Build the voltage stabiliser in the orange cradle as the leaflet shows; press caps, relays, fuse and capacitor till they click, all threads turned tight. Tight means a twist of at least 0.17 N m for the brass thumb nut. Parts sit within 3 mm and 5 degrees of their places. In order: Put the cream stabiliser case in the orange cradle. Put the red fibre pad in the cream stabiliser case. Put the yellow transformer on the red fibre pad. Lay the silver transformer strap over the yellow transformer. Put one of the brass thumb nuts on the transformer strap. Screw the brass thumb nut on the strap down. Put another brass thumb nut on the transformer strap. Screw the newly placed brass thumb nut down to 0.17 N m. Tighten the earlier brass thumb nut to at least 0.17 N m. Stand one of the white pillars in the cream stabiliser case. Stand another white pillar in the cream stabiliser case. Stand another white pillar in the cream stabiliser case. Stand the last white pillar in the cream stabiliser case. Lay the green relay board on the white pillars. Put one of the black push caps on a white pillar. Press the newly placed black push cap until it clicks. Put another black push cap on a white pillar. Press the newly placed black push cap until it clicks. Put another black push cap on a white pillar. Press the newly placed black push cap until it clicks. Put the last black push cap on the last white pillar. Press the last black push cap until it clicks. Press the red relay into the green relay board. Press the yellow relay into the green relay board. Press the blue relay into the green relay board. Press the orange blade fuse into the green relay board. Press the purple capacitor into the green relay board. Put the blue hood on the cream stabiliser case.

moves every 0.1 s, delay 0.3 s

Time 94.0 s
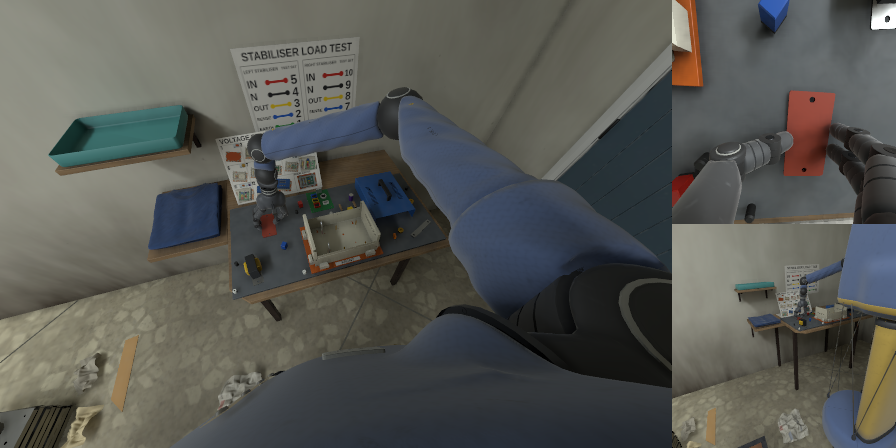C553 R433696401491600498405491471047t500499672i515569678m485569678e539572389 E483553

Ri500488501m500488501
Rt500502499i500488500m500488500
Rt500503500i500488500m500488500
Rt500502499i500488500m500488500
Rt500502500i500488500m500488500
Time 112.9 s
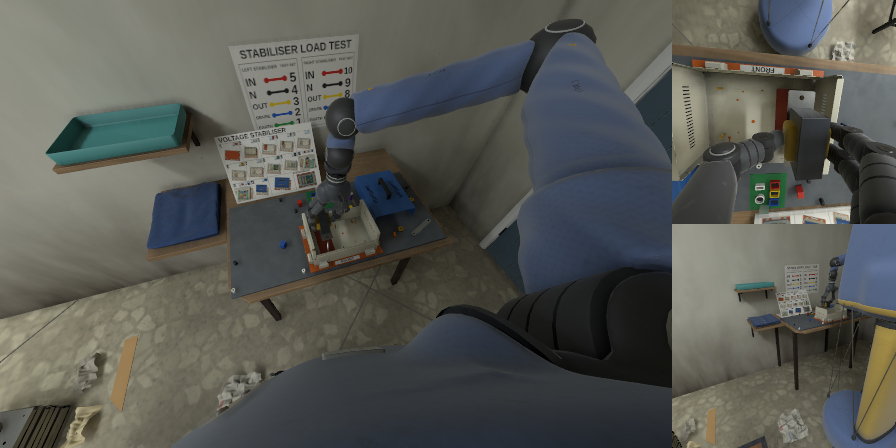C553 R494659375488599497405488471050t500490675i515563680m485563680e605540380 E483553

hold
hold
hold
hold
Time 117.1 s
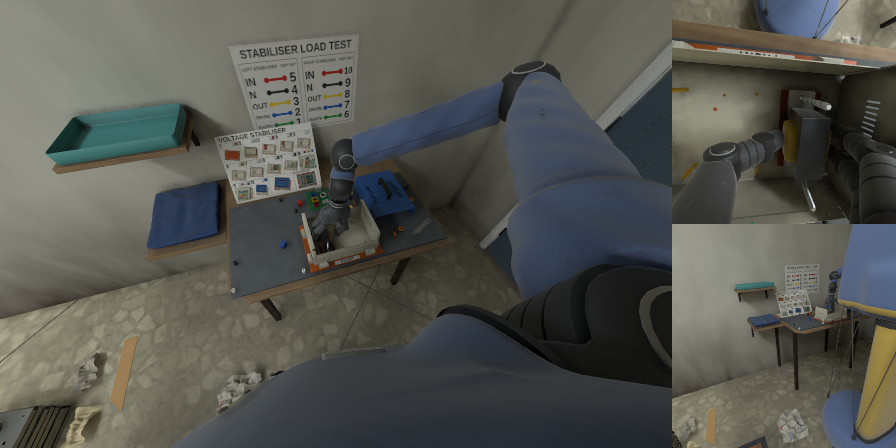C553 R494685375486599496405486471050t500490675i515563680m485563680e603557381 E483553

Rt500492497i500511499m500511499
R500502498500501499500t500493500i500504499m500504499
Rt500497503i500498499m500498499
R500500499t500499504i500496499
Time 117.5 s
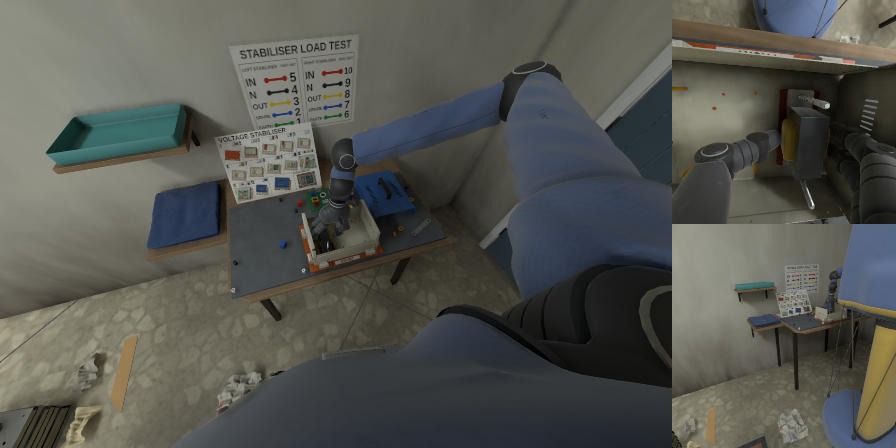C553 R494685375486599496406485471064t500483674i515570680m485570680e604557381 E483553

Rm500497499
Rt500501501m500499499
hold
hold
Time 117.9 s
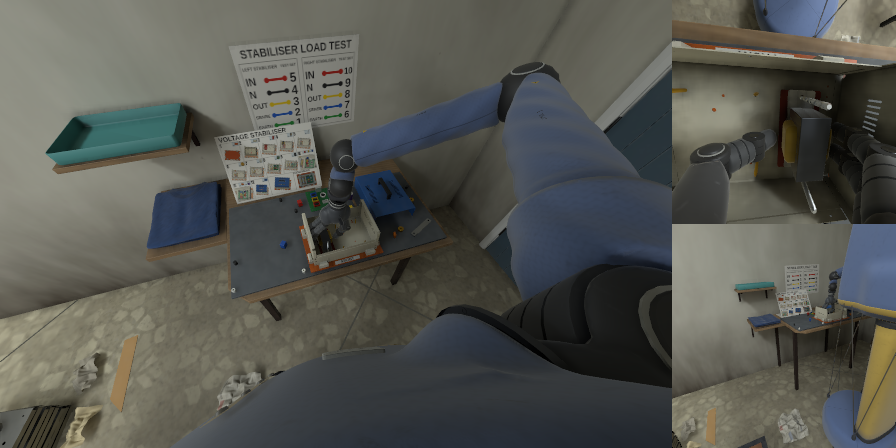C553 R494686375487599496405486471067t500479676i515569679m485569679e603557381 E483553

R500487499
R500475499
R500464499
R500461498e507477497
R499467499
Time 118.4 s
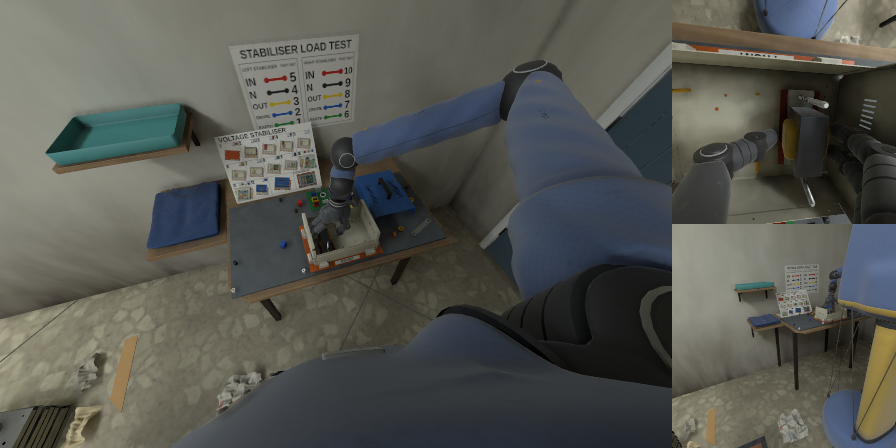C553 R494682375486599496405486472066t500480677i515568679m485569678e604556381 E483553

R498476498i500504498m500503499
R499488499i500502499
hold
R499499499i500499500m500499500
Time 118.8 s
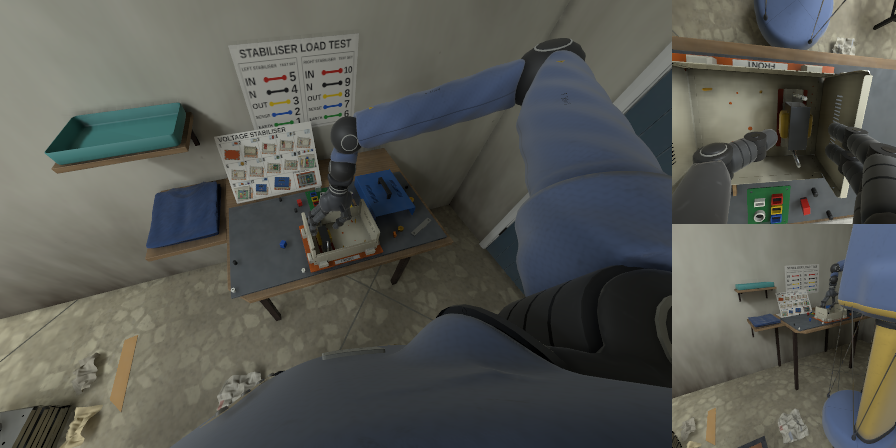C553 R494668375486599497405486471065t500480677i515568679m485568678e606547380 E483553

Rm500499500
R499497498i500495500m500495500
R500488499i500487500m500487500
R503477500i500487500m500487500
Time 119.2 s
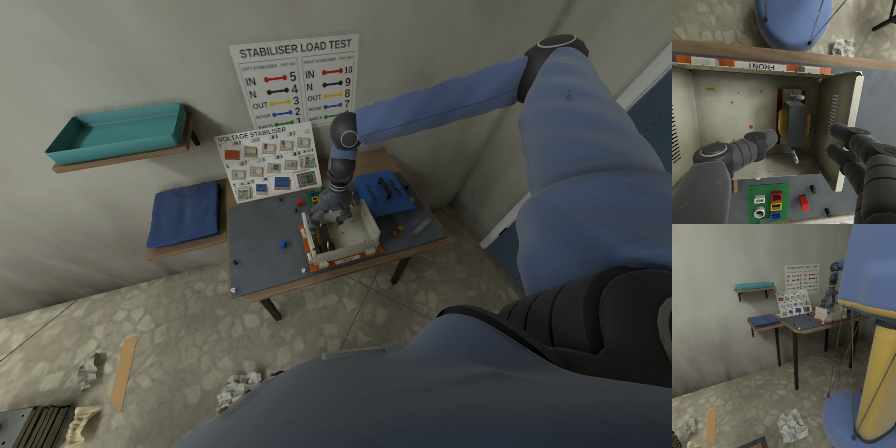C553 R494666375486599496405486472066t500480677i515569678m485569678e606545380 E483553

R509471500500503500500i500487500m500487500
R517472501500506499500i500487500m500487500e520484490
R528479504500509499500i500487500m500488500e528487485
R538487506500512498500i500488500m500488500
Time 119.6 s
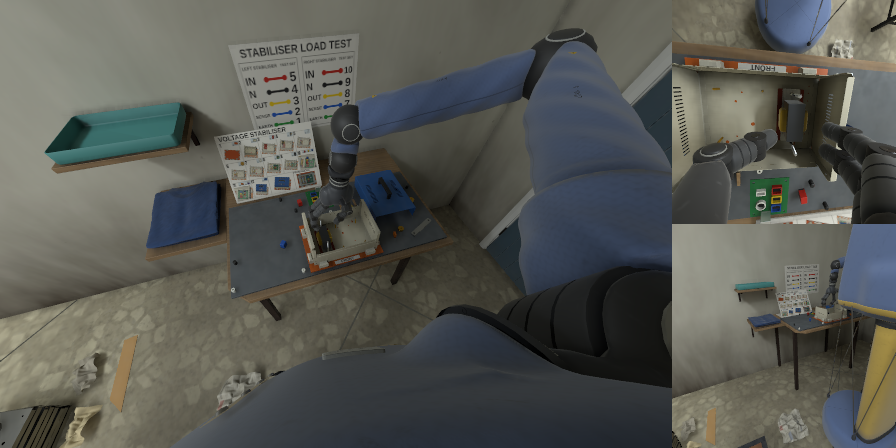C553 R496660375486599496405486472054t500480677i515557678m485557678e608543379 E483553

R547495508500515498500i500488500m500488500
R551497509500517498500i500488500m500488500
R555499509499519498500i500489500m500488500e547503468
R554498509500519498500i500489500m500488500e544502467
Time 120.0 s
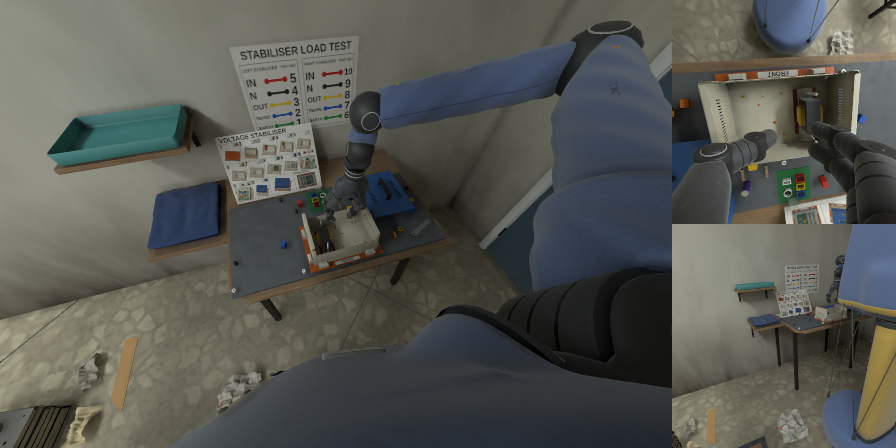C553 R509654378487599499402487487040t500480677i515542678m485542678e619539374 E483553

R554498509500518497500i500489500m500488500e544504466
R555498509500518497500i500489500m500489500e541506465
R555499510499518497500t500503499i500499500m500499500e538507465
R555499510499518498500t500510496i500497498m500496498e535506464
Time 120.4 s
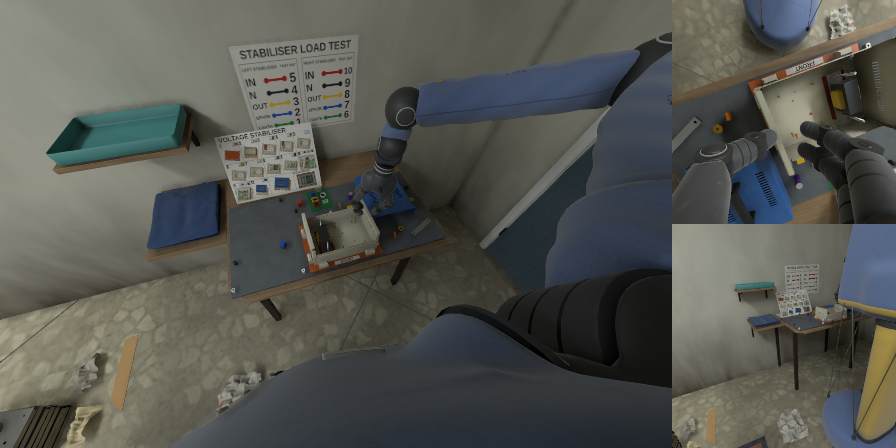C553 R532654382489599501402489514026t500480677i515528678m485528678e639540360 E483553

R554500509500518498500t500501500i500499500m500499500
R554501510500518497500t500503499i500495499m500494499
R552507509499517497500t500506498i500492499m500492498
R550514509499517498500t500496501i500499501m500499501
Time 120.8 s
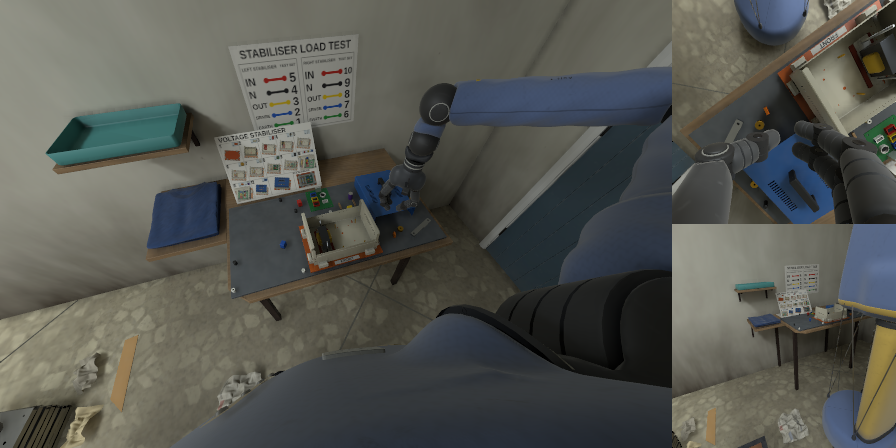C553 R556654387492600502408492539013t500485674i515522677m485521677e655542345 E483553

R544524508500515498500i500500501e515510478
R539533507500513498500e510509485
R528542505500510498500t500497501e506512493
R519546503500507499500e501512499
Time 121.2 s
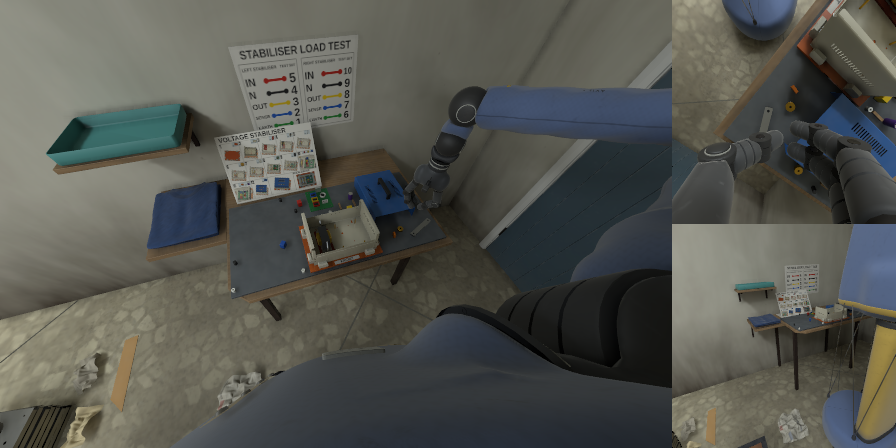C553 R578658391495600502421495561009t500485675i515517677m485516677e666546332 E483553

R511544501e497511503
R504535500501501500500e497507505
R500525499e496507505
R499516498
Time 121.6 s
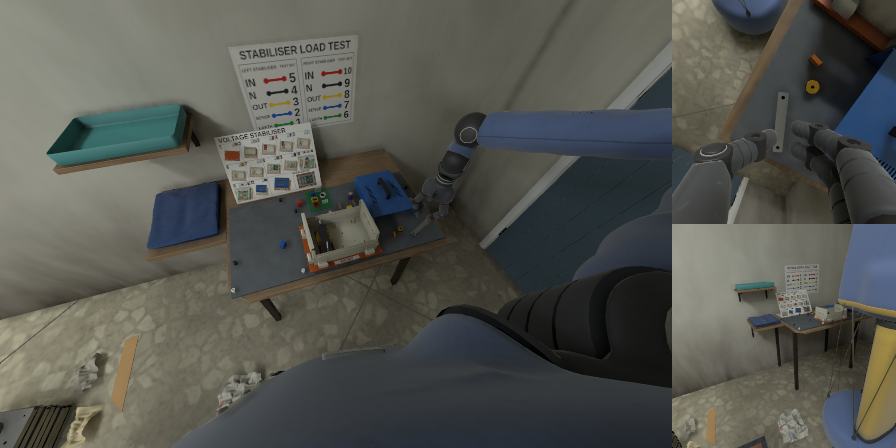C553 R590677393497600501430497571015t500480676i515518678m485518678e668551329 E483553

R500508498
R499502499501500500500
hold
hold
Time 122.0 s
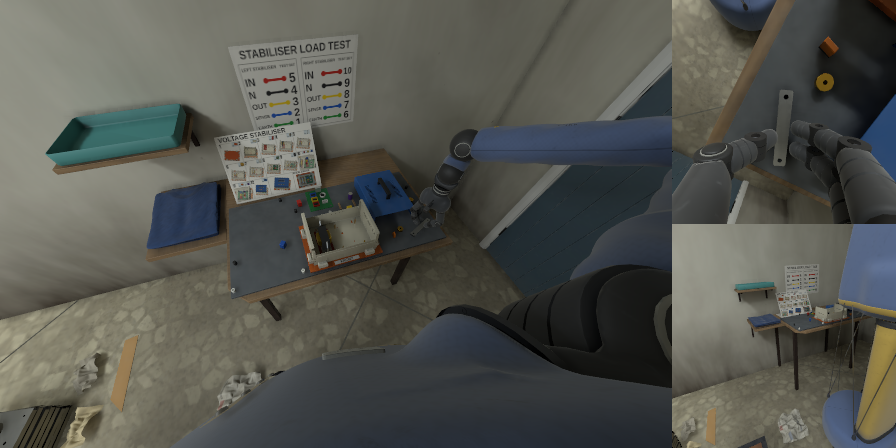C553 R590688393497600502430497572015t500480676i515518678m485518678e667553331 E483553

Rt500502501i500499501m500498500
Rt500503499i500499500m500497499
Rt500501500m500499500
Ri500499500
hold
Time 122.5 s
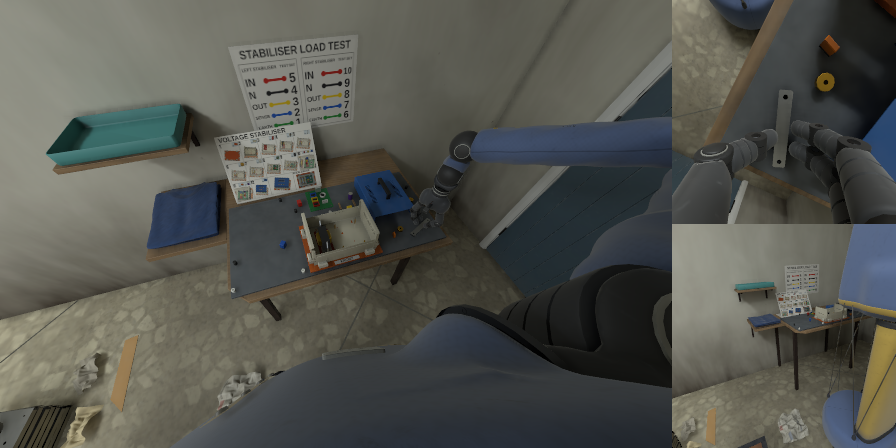C553 R590688393497600502430496572014t500481677i515518678m485517678e667554331 E483553

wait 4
R500499498500501500500
R500501498500502500500
R500503498501503499500
R500504499
R500504499500502500500
R500504499
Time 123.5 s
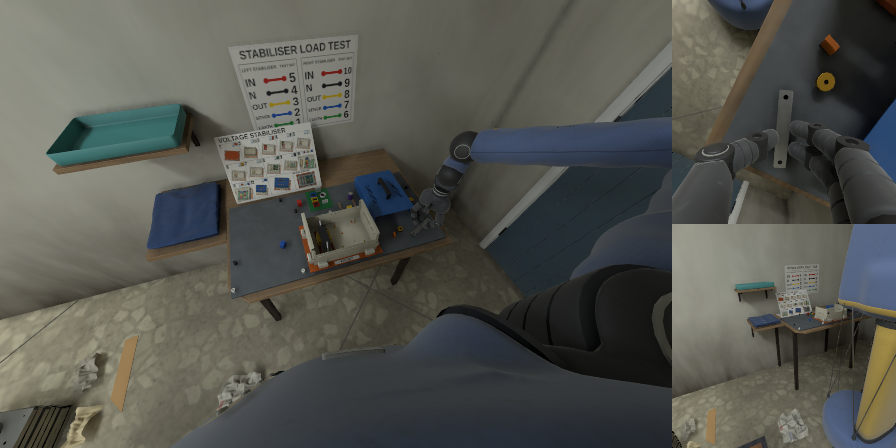C553 R590688393497600502431496573012t500482676i515517678m485517678e667554331 E483553

R499504499
R499504498
R499503498
hold
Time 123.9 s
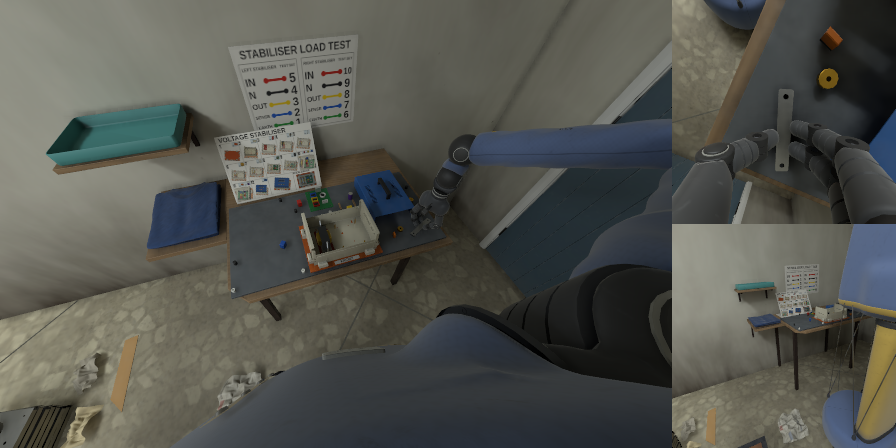C553 R591691393498600502433497575012t500482676i515517678m485517678e666554331 E483553

R499498499
hold
Rt500501500m500499500
hold
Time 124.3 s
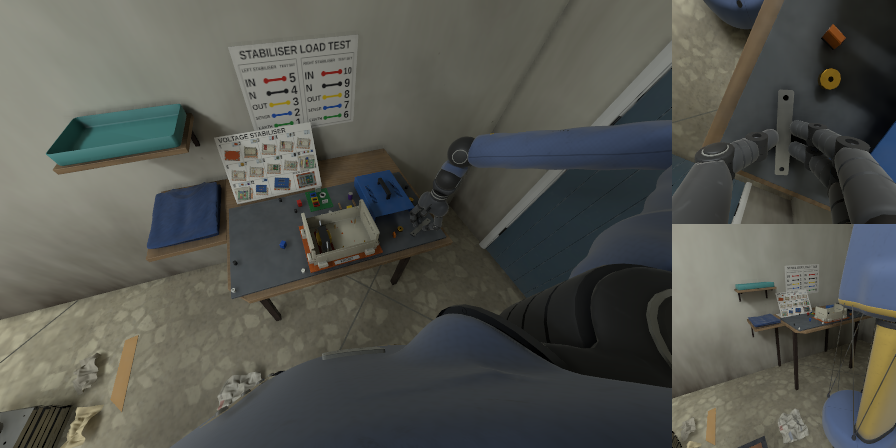C553 R591692393498600503433497575013t500482677i515517678m485517678e666555332 E483553

hold
hold
Ri500495500
hold
Rt500502499i500499499m500498499
Rt500506498i500497498m500496498
hold
Rm500496499
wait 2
R499499499
hold
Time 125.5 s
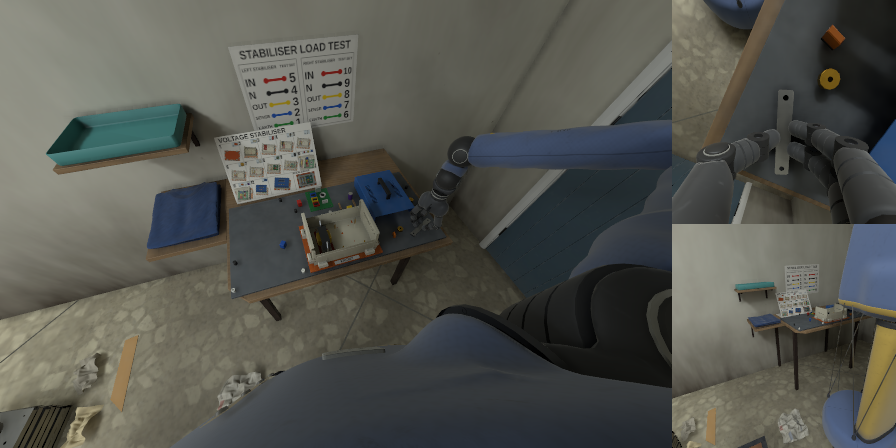C553 R591692393498600503433497574008t500484676i515514677m485515677e666555332 E483553

Rt500503499i500498500
Rt500504498i500497499m500497499
R500499498t500504498m500496499
Rt500505499i500496499m500496499
Rt500504499m500496499
R500499499i500497499
R499499499t500504498i500496498m500496498
Ri500495498m500495498
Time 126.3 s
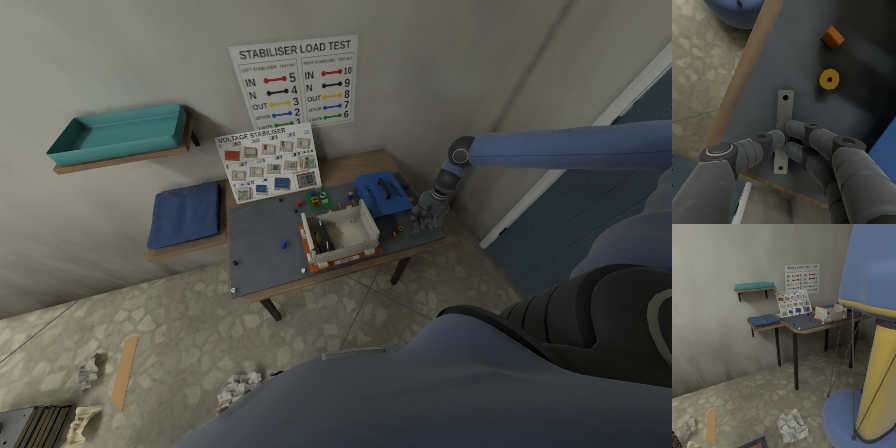C553 R591692393498600503433496574000t500489674i515512677m485512677e666555332 E483553

Rt500505498
Rt500506498i500494498m500494498
Rt500507497
Ri500493497m500493497
Rt500508496
Rt500509496i500492497m500492497
R500494499
R500485499
R499471499
R499456499
R499447499
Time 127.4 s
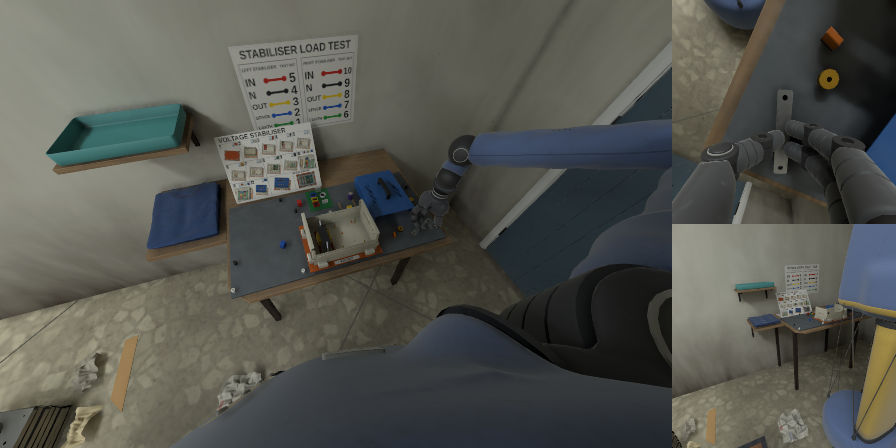C553 R591690393498600503433497574000t500489675i515511677m485511677e666555331 E483553

R497445498500499500500
R493448498499498499500e503487496
R485455497499496499500
R475462496499493499500
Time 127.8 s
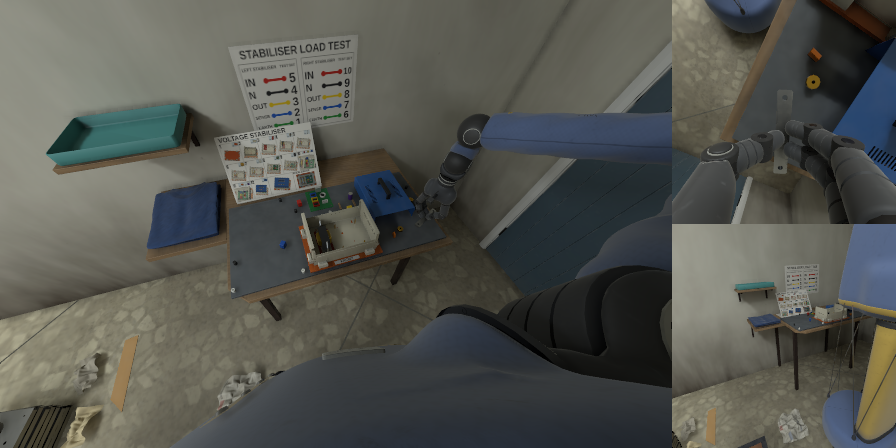C553 R591672393497600503433496574000t500489675i515511677m485511677e670552326 E483553

R467473493499490499500
R458482491500487500500
R450491489500484500500e477490531
R447496489499483500500
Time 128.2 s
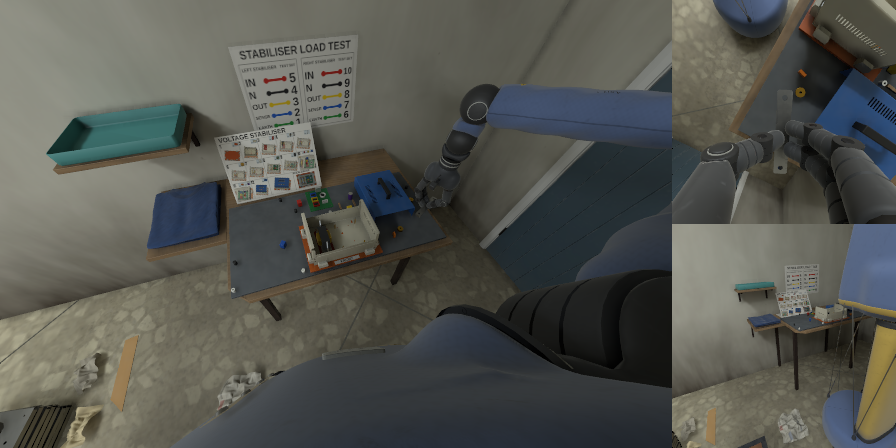C553 R583655392497600503428496569000t500489675i515511677m485511677e669547327 E483553

R444497488499483500500e467487538
R445499488500483500500e464483537
R445498488500483500500e464484536
R446497487500483501500e461490534
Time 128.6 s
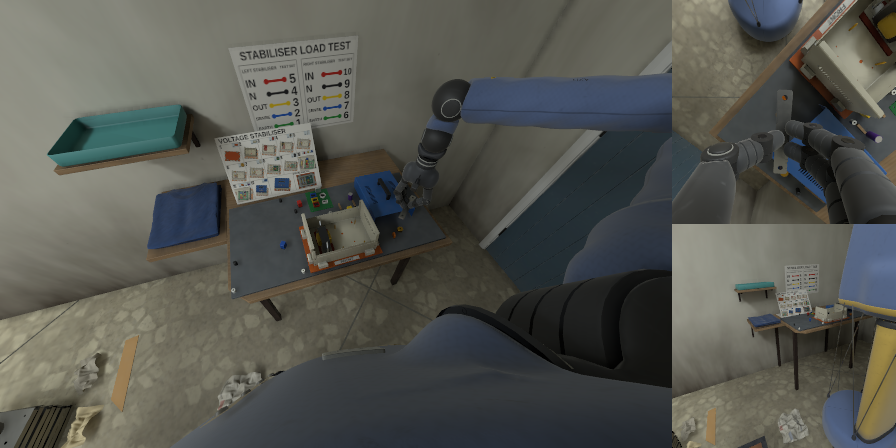C553 R563653388497600502414497550000t500489675i515511677m485511677e660543340 E483553

R445498487500483501500e461494533
R445499487500483501500e458494532
R445499488499483501500
R445498488499483500500
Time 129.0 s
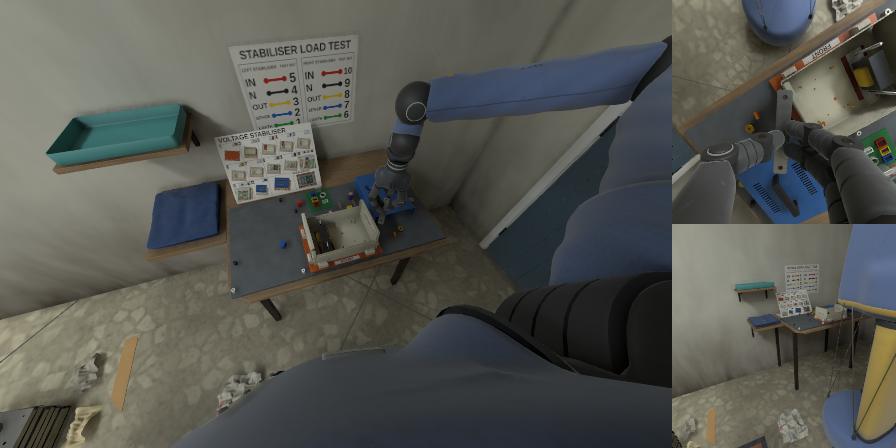C553 R540652383497600502404497527000t500489675i515511677m485511677e643536356 E483553

R445498488500483500500
R446499488500483501500e451498525
R447499488500483501500e452496522
R451501489500485501500e454500519
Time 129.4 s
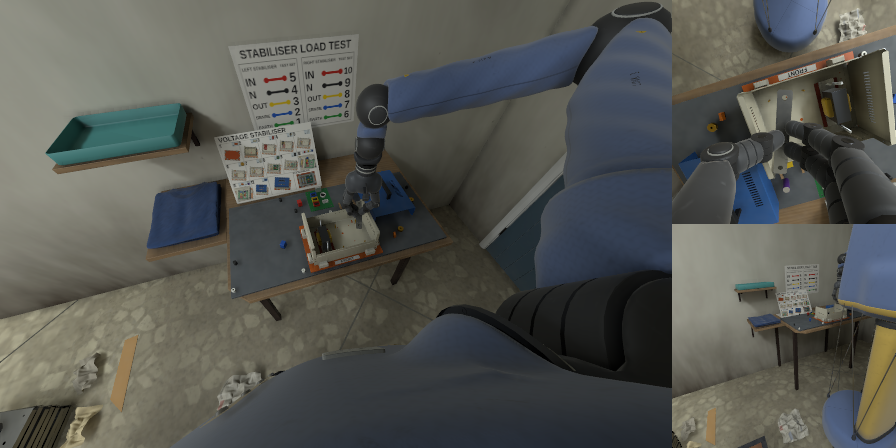C553 R516652378497600500400497502000t500489675i515511677m485511677e622533371 E483553

R459507491500487501500e461506515
R469515493500490501500e471509511
R480524494500494501500
R488526496500497501500
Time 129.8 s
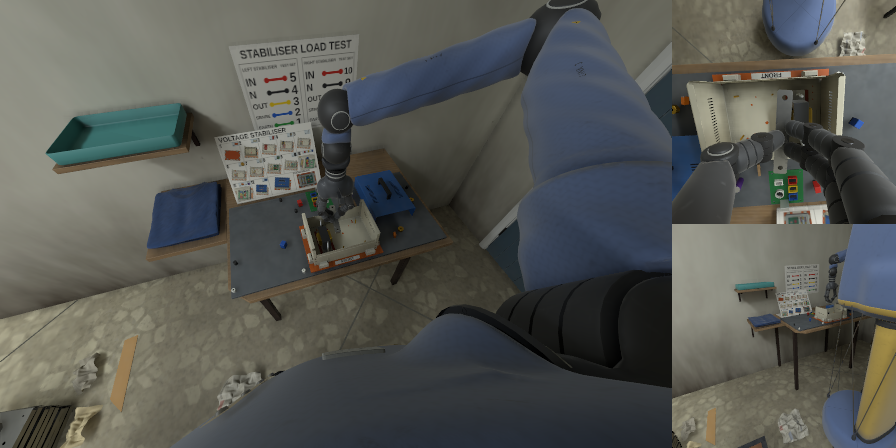C553 R495653374497600499402497479000t500489675i515511677m485511677e600532381 E483553

R494520498
R498513498501499500500
R499505499
hold
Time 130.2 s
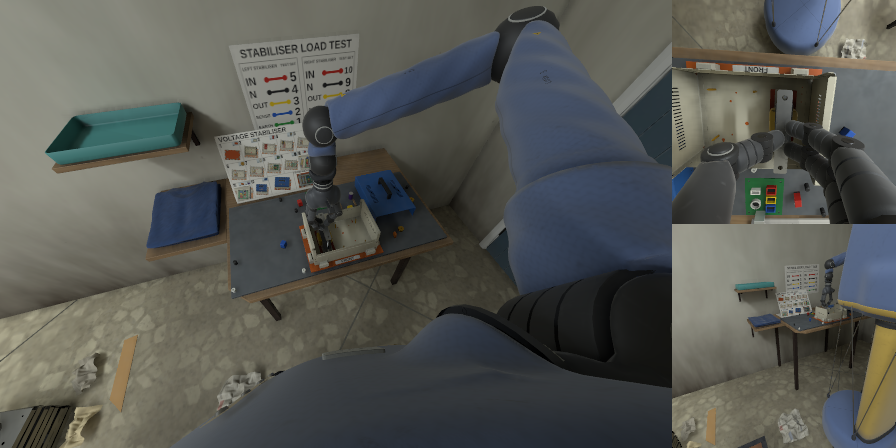C553 R488662372497600498404496471000t500489675i515511677m485511677e589537385 E483553

hold
hold
hold
hold
R500499499
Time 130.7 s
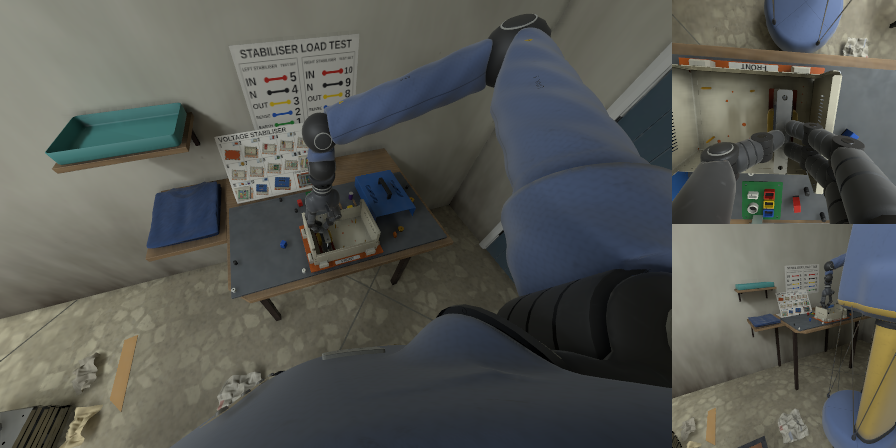C553 R487665373497600499405497470000t500489675i515511677m485511677e588539386 E483553

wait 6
R500499498
R499501498500500501500
R499502499
R499503499
R499503499
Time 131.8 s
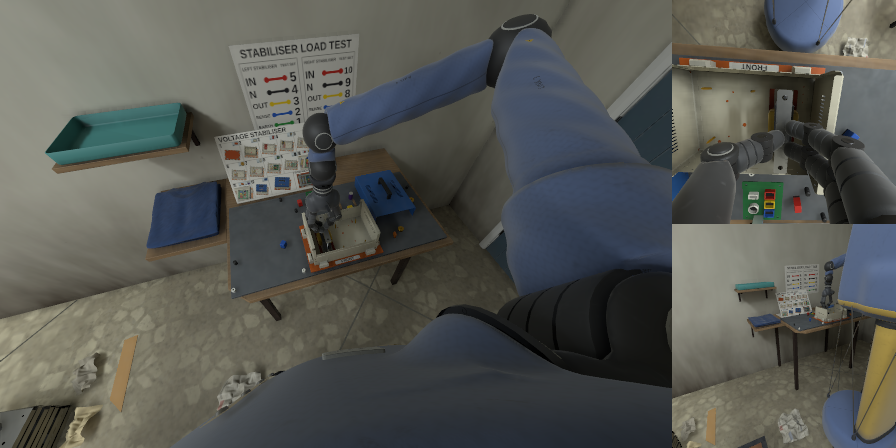C553 R488665372497600499405496470000t500489675i515511677m485511677e588539386 E483553

R499503498
R499503499
R499503499
R499502499
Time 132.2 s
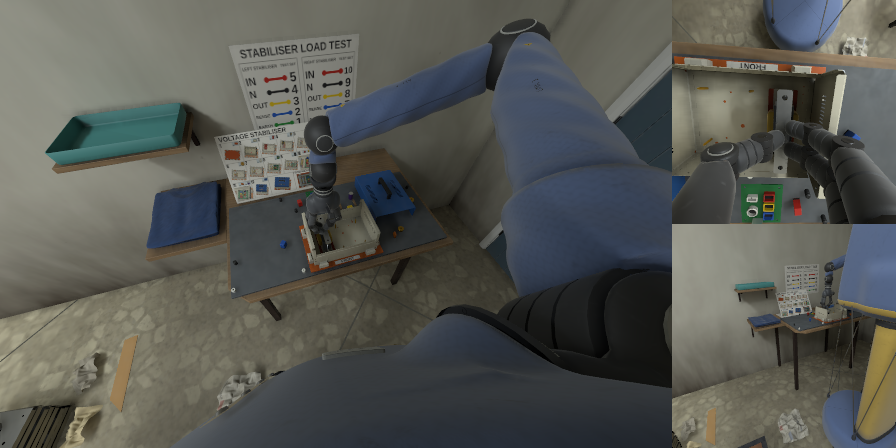C553 R488667373496600499405496470000t500489675i515511677m485511677e589541386 E483553

R500500498
hold
hold
hold
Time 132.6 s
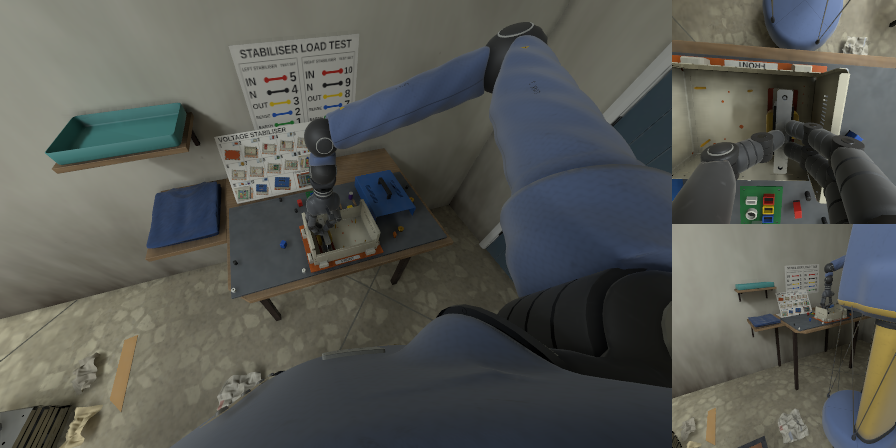C553 R487669373496600499405496470000t500489675i515511677m485511677e588542386 E483553

R500503499499499503500
R500508499498499505500
R501508499
R500505499
hold
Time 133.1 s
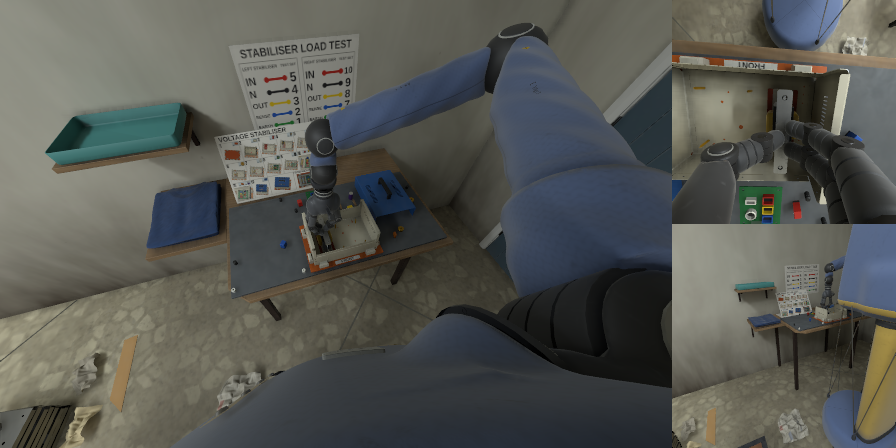C553 R488669373494600499405494470000t500489675i515511677m485511677e590543386 E483553

hold
hold
hold
Rt500505497i500496498m500496498
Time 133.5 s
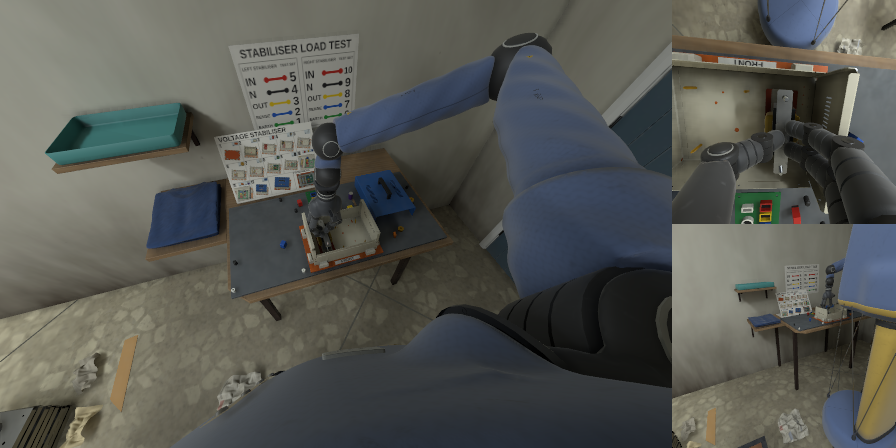C553 R488672373491600497405491470000t500489675i515511677m485511677e593546385 E483553

Rt500498500i500502500m500501500
Rt500494502i500505501m500505501
Rt500493502i500506501m500506501
Rt500492503m500505501
Rt500494502
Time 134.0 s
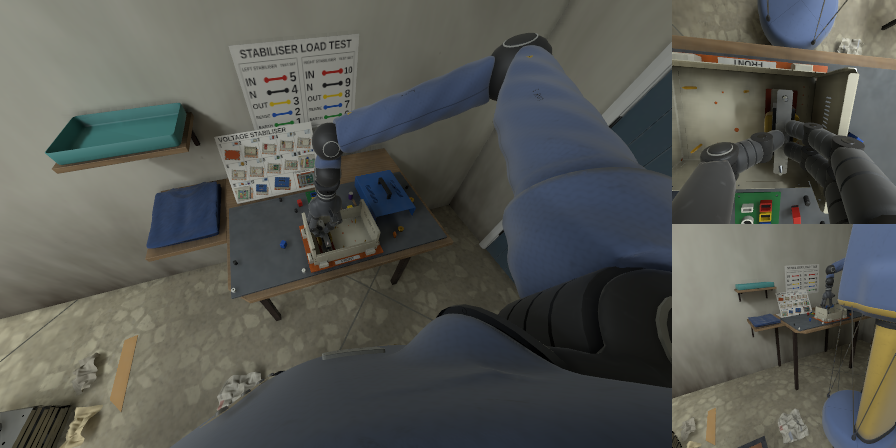C553 R488672373491600497405491470000t500489674i515511677m485511677e593546385 E483553

R499498499
R499494499t500499500e503496499
R499485499t500502499e504489499
R500477498
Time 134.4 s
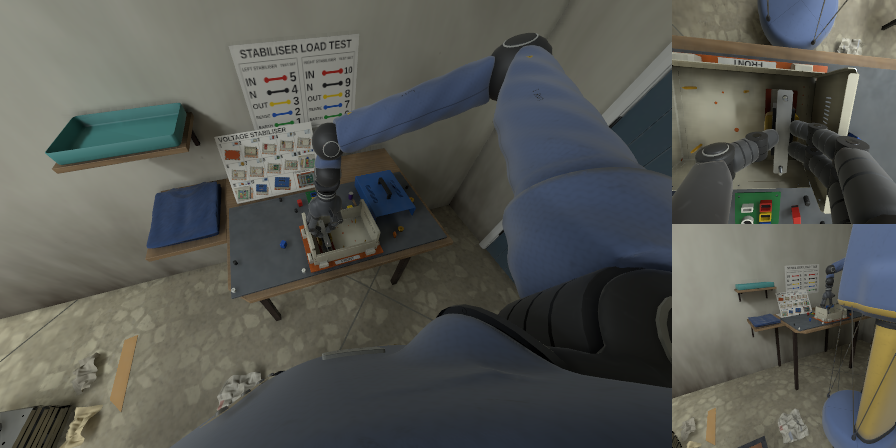C553 R488672373491600497405491470013t500481677i515516678m485516678e593546385 E483553

R499476498
R500484498t500501500
R499489500
hold
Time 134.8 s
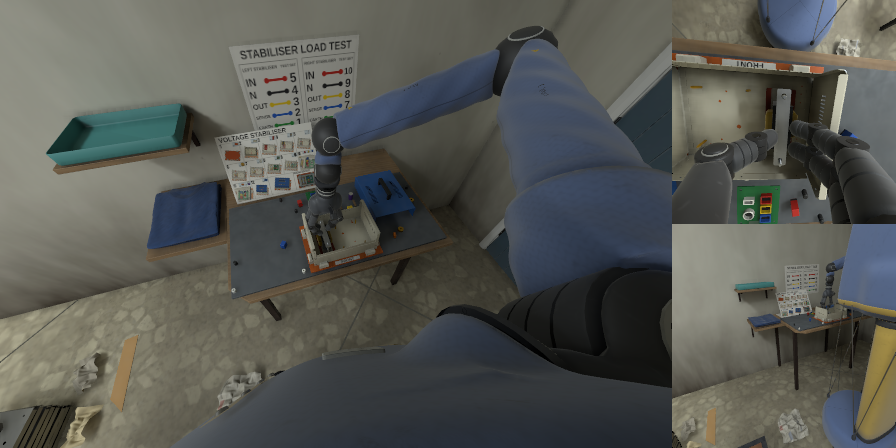C553 R488668373491600498405491470013t500481677i515517678m485516678e593543385 E483553

R499499499500500500500
hold
R500496499t500495500i500504500m500505500
R501488499500499500500t500489500i500511500m500511500
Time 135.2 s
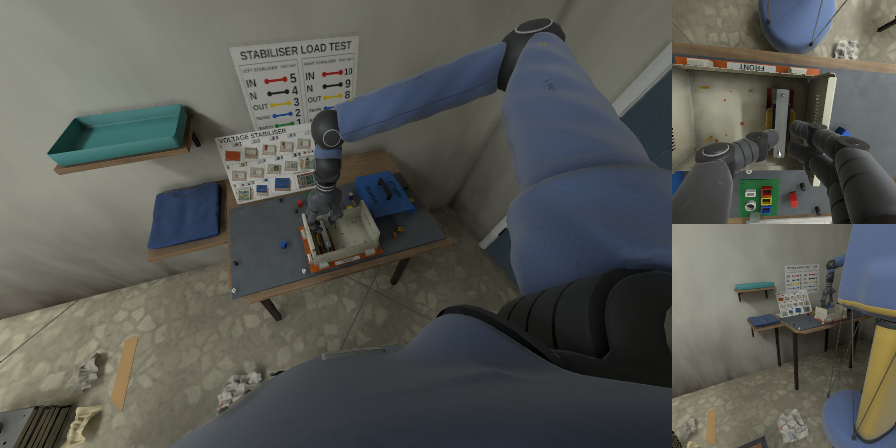C553 R488664373491600497405491470012t500482677i515517678m485516678e594541384 E483553

R503479499500497500500
R509476500500492500500
R516478502500486499500e517484492
R526486505501478499500e523486489
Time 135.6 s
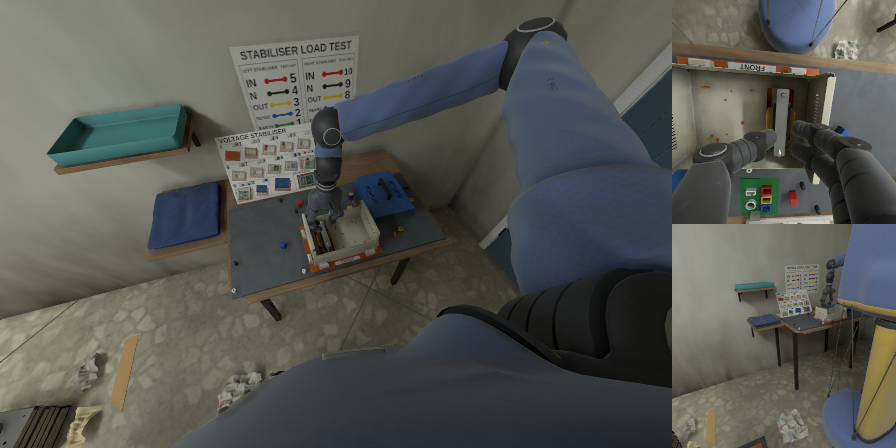C553 R488662373491600497405491469021t500477677i515521678m485521678e595540384 E483553

R535493508501470499500e531491486
R542498509501464499500e535495484
R545498509501461498500
R546499509501460498500
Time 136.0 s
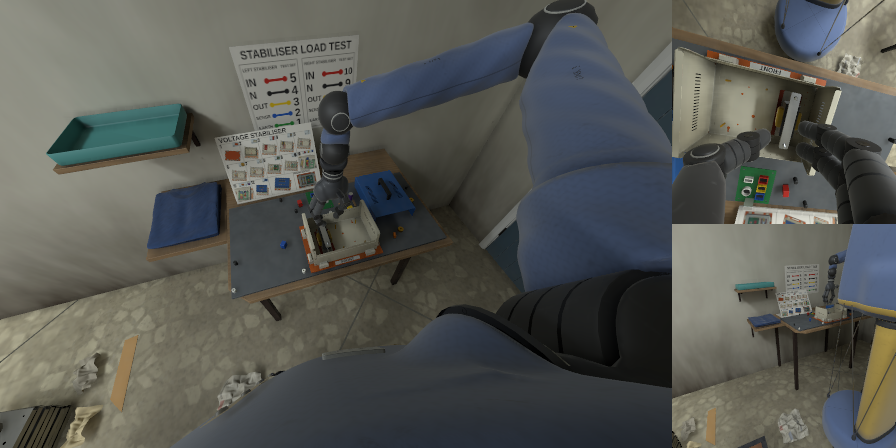C553 R495653374492600496413491451033t500471677i515528678m485527678e602532381 E483553

R546499509501460499500
R546499508502460499500e533497480
R547498509502460499500e535495478
R547498509502460499500e534498477
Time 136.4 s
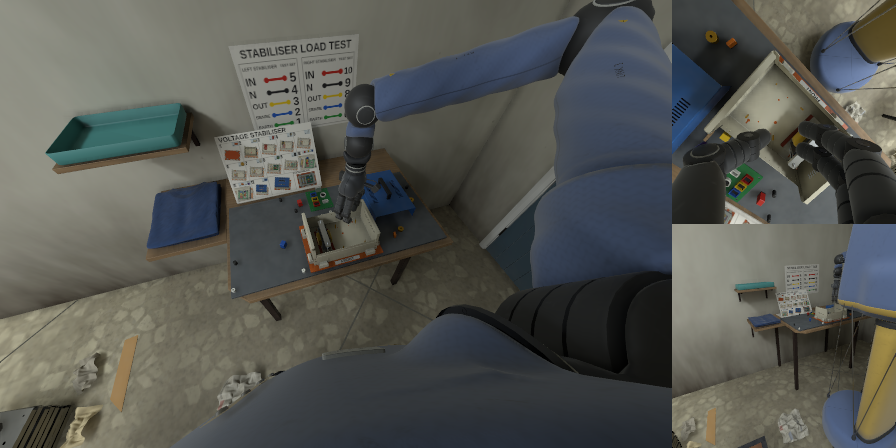C553 R514653378496600495453493412034t500471677i515528678m485527678e616530374 E483553

R546499508502461499500e534502476
R545498508502461500500e536502473
R543502508502462500500
R542507508502463500500
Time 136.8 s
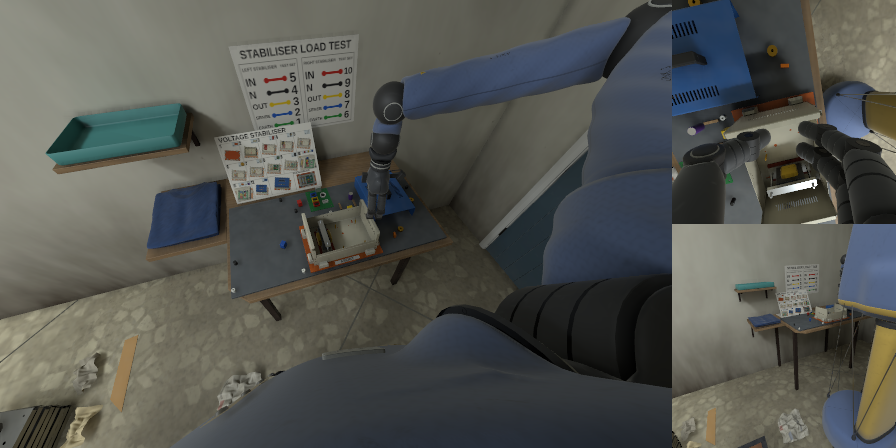C553 R534653382499600495509495401034t500471677i515528678m485527678e631529364 E483553

R540517507502466500500
R535526507501469501500
R528536505501475500500e515517488
R520545504501482500500e507516496
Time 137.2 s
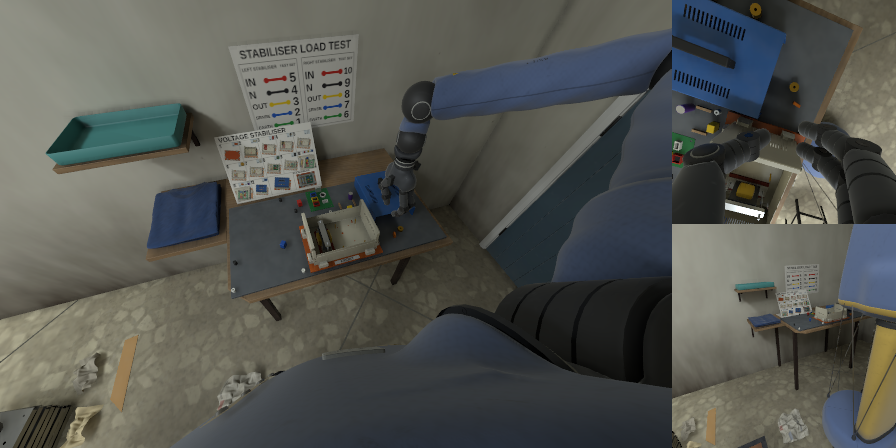C553 R553654386500600498561498421034t500471677i515528678m485527678e645531353 E483553

R512546502501489500500e502517501
R506540500501494500500e499521503
R502532498e501524501
R499523498e503524499
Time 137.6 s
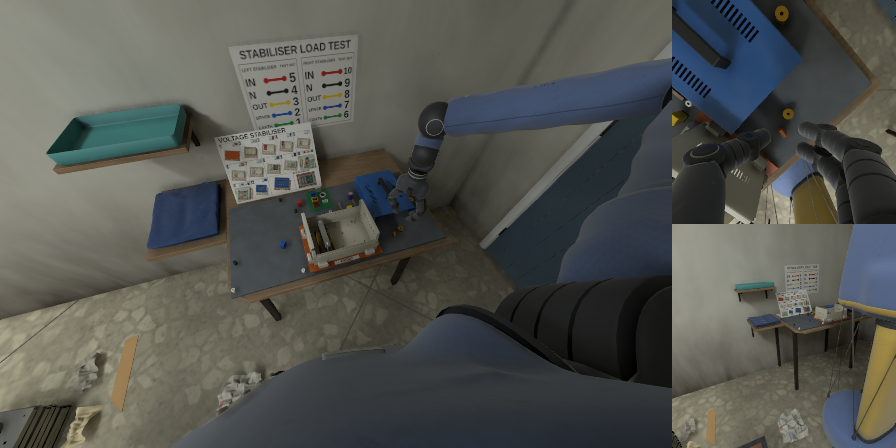C553 R565670389500600498586499449034t500471677i515528678m485527678e652538348 E483553

R499513498e503519498
hold
hold
hold
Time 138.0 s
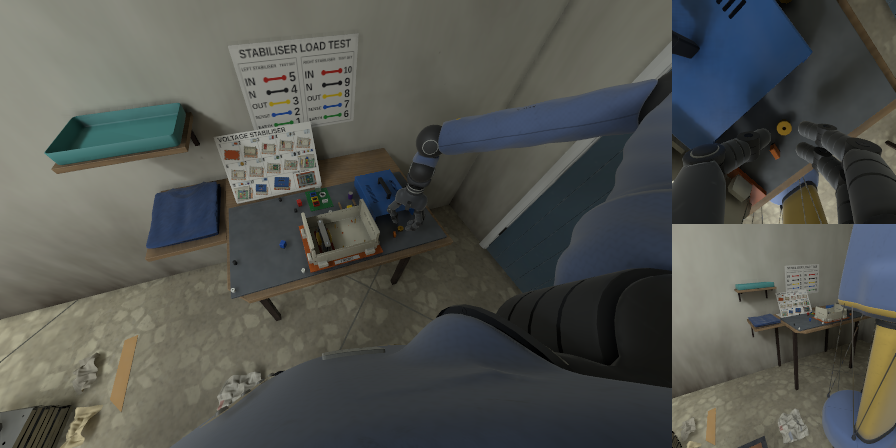C553 R567684389500600499588499453034t500471677i515528678m485527678e651546349 E483553

hold
hold
R499499500
hold
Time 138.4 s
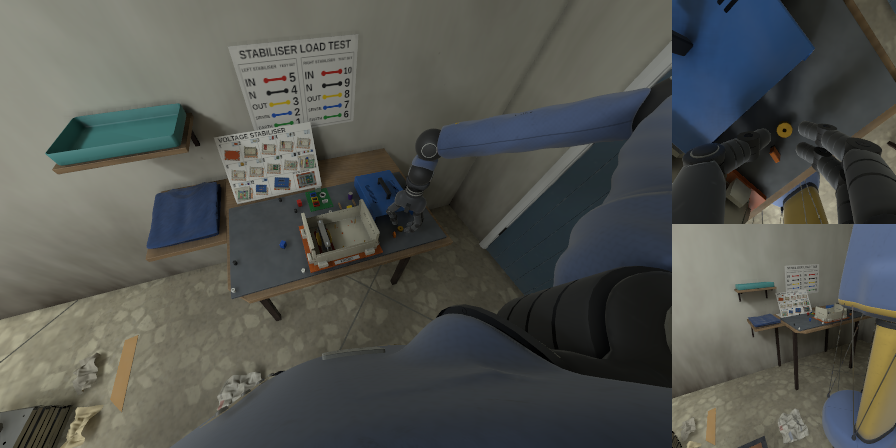C553 R567686389500600499588499453034t500471677i515528678m485527678e652549349 E483553

R498498499
hold
hold
hold
hold
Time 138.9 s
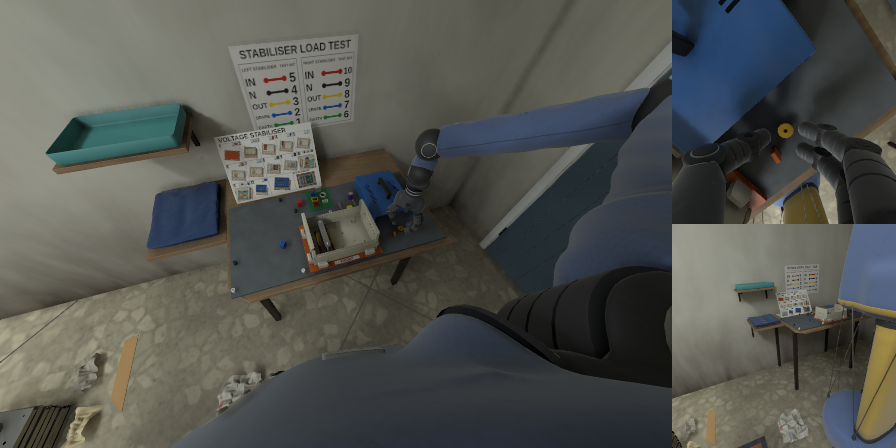C553 R567686390500600499588500453034t500471677i515528678m485527678e651549349 E483553

hold
R500500499
R501502498
R501503498501499500500
R500504499
R500504499
R500504499
